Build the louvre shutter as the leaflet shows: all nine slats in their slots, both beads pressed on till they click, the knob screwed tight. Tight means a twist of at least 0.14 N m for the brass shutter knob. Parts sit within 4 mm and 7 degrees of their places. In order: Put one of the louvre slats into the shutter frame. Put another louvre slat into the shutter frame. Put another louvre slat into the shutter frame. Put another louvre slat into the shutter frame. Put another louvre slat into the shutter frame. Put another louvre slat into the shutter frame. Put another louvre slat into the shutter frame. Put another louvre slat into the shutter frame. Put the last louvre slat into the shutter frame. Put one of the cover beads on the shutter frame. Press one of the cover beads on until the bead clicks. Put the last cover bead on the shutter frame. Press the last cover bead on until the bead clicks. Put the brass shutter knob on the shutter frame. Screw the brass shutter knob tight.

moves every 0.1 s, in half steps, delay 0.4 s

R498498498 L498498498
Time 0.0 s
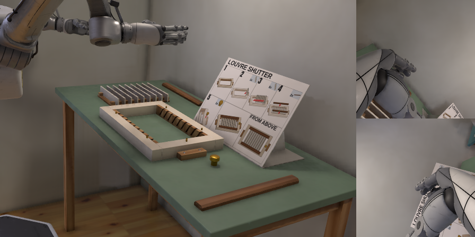C519 R498542607551494586586511450104t509490633i525612635m507613635r489613631e441498508 L415564726582501442443482420104t509510633i525388635m506387635r489387631e282597736

hold
Rr500489501
Rr499455493
Ri501500500r499437468
Rr500446443
Rr501475449
Rr501495472
Rr501500492
Rt500502501i500499500r501500498
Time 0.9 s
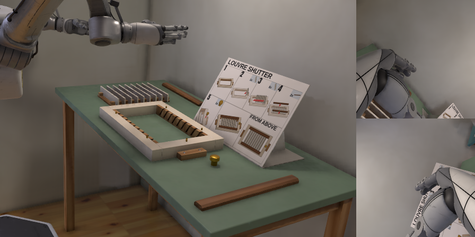C519 R498541607551494586586511450104t509490633i525612635m507613635r488557613e441498508 L415564726582501442443482420104t509510633i525388635m506387635r489387631e281597736

R499498496500490500500t501506501i500496501m500496500e506542458 L502502498496498493500
R499494494500476498500t501509501i500493501m500493500r500500499e503592407 L504506497492496479500
R498494490501466496500t502510500i500491500m500490500 L503508495488494470500
R496494493501460494500t501507500i500489500m500489500 L503508495485494468500
R496494501498458492500i500491499m500489500 L502508498485492468500
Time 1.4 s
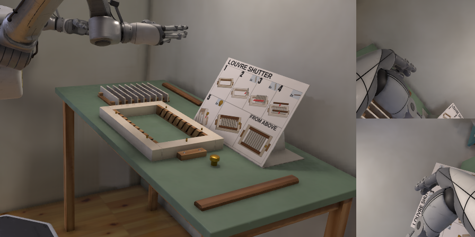C519 R497541607550494586586510451104t509491633i526611635m507613635r489543572e441498508 L415564726582500442443482420104t509510633i525388635m506387635r489387631e281597736

R495494505498460492500t500502499i500491500m500489500 L502508498485490468500
R493494507500460490500t501505500i500490500m500489500e495600464 L500510498485488468500
R492496510500460490500t501509500i500489500m500489500e499566484 L496510499486488470500
R491498518498460488500t502510500i500489500m500489500e506526499 L494508499486486470500
R492502528496462489500t502510500i500489500m500489500e517492513 L493506497486484472500
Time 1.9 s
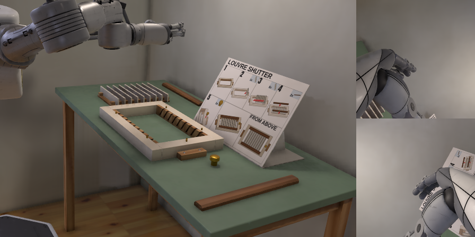C519 R496540607521493598598507480079t511502634i526596635m506597635r489543571e441530483 L416565726581472449444488418104t509510633i525388635m506387635r489387631e285615726

R491506537494468489500t502510500i500495500m500495500e524480519 L490504500490486480500
R489508537492478491500t502510500i500495500m500495500e528478525 L488500502496490491500
R487510535490484492500t502510500i500496500m500496500e528478527 L486498503
R487508535491486494500t500504499i500495499m500496499e528476527 L484496503502496500500
R489510537491488494500t500499500i500499500m500499500e531476530 L486496503
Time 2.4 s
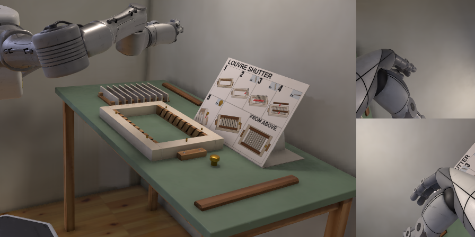C519 R493541613486495599599498513049t513514634i526580636m506580635r489543571e443543480 L415567726576446464452491413104t509510633i525388635m506387635r489387631e294637707

R490514539491492494500t500501500i500499500m501500500e531478530
R488516539489494494500t500505500i500498500m500498500e531482530
R486516540489494496500t502521495i499490498m500490497r500500497
R486516542487496497500t500501500i500501500m500500501r500500501
R480526559482498493500t499497501m500503501r500500501
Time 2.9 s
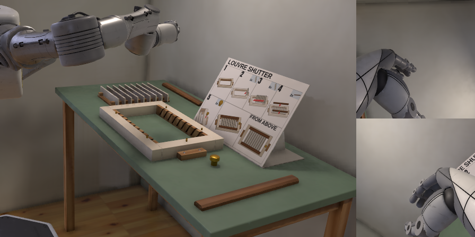C519 R490544623473504596596493527037t514522634i526575635m506575635r489543571e450538487 L412566727576444467456492411104t509510633i525388635m506387635r489387631e296641701

R472538581476500493500e563504567
R466548593472502492500e572516581
R464550593470502492500
R461548590471504490500
R459550586471506488500
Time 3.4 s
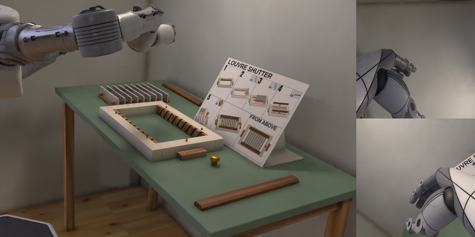C519 R487551636470517594595493532030t515528634i526574635m507574635r489543571e459534496 L412566727576444467456492411104t509510633i525388635m506387635r489387631e295641701

R454552583471508488500
R451556581471508488500e551514628
R449558580470508484500e542508636
R446558576472506481500e530506645
R441560571471506479500
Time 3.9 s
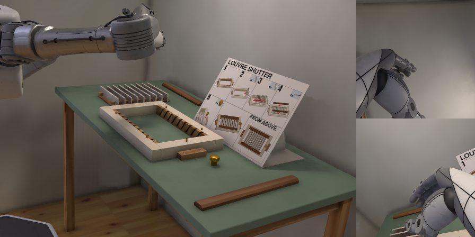C519 R477566660475544587595493531033t515527634i526575635m507575635r489543572e477539520 L412566727576444467456492411104t509510633i525388635m506387635r489387631e296642701

R438562568473506479500
R435564562473504477500e493496653
R430564557474504473500e479490655
R427564552474504471500
R426564548476502470500
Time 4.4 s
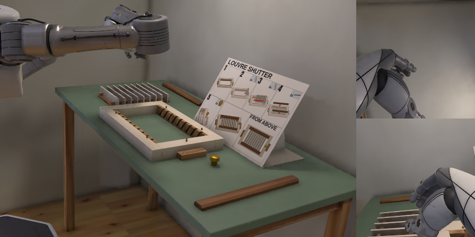C519 R464583679488567573595485529033t515527634i526575635m507575635r489543572e486541556 L412566727576444467456492411104t509510633i525388635m506387635r489387631e295641701

R431560541476500472500
R435556534478500474500
R442550526483502477500
R448542523485502479500e434492597
R453538520486500480500e427472591
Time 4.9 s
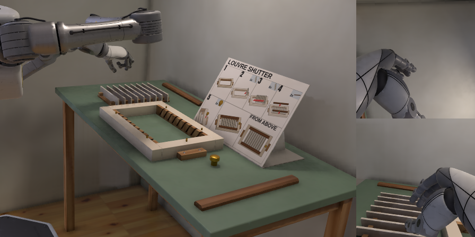C519 R446601693509583555590469532033t515527634i526575635m507575635r489543572e480542596 L412566727576444467456492411104t509510633i525388635m506387635r489387631e296642700

R459532517486500482500e428472578
R473522510490500490500e451486549
R488508502
R499498496500500500500
hold
